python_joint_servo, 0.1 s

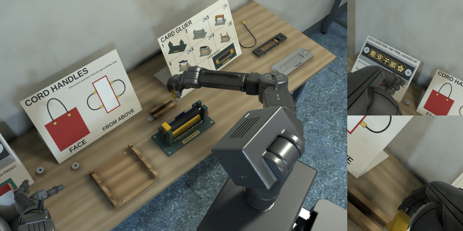R joints 32 62 -47 82 42 -45 43, 552 -452 112, 0 0 -100, 95 -30 0, 30, tips 12 17 104, 20 60 106, 5 60 105, -8 34 48, -18 33 44. L joints 51 68 -33 121 72 -60 94, 529 212 449, 23 -79 -57, -91 -39 16, 81, tips 13 10 103, 18 -89 104, 3 -89 105, -11 -90 102, -24 -88 86. Torso joints 840. Base. Camera 51 346 1303, 31 -48 -82, -84 -54 0
right.servo_j([0.557, 1.079, -0.822, 1.426, 0.737, -0.790, 0.756])
right.gripper.move(0.030)
right.move_thumb(0.012, 0.017, 0.104)
right.move_index(0.020, 0.060, 0.106)
right.move_middle(0.005, 0.060, 0.105)
right.move_ring(-0.008, 0.034, 0.048)
right.move_little(-0.018, 0.033, 0.044)
left.servo_j([0.889, 1.190, -0.569, 2.117, 1.249, -1.051, 1.633])
left.gripper.move(0.081)
left.move_thumb(0.013, 0.010, 0.103)
left.move_index(0.018, -0.089, 0.104)
left.move_middle(0.003, -0.089, 0.105)
left.move_ring(-0.011, -0.090, 0.102)
left.move_little(-0.024, -0.088, 0.086)
torso.move(0.840)
base.move(0.000, 0.000, 0.000)

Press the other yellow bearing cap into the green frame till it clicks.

right.servo_j([0.435, 1.311, -0.779, 1.698, 0.765, -0.802, 0.905])
right.gripper.move(0.015)
right.move_thumb(0.015, 0.044, 0.096)
right.move_index(0.018, 0.046, 0.102)
right.move_middle(0.004, 0.047, 0.101)
right.move_little(-0.018, 0.034, 0.044)
